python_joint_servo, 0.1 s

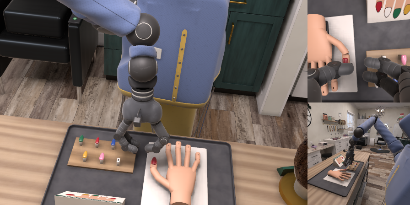R joints 136 24 -114 129 -59 17 -73, 595 1 82, 21 9 -97, -2 -99 -10, 18, tips 0 -21 158, 15 19 160, -15 19 160. Torso joints 454. Base. Camera 1332 110 936, -74 -9 -66, -19 98 8
arm.servo_j([2.381, 0.412, -1.982, 2.248, -1.023, 0.302, -1.271])
arm.gripper.move(0.018)
arm.move_thumb(0.000, -0.021, 0.158)
arm.move_index(0.015, 0.019, 0.160)
arm.move_middle(-0.015, 0.019, 0.160)
torso.move(0.454)
base.move(0.000, 0.000, 0.000)

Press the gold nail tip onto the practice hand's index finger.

arm.servo_j([2.422, 0.495, -2.006, 2.341, -1.021, 0.170, -1.313])
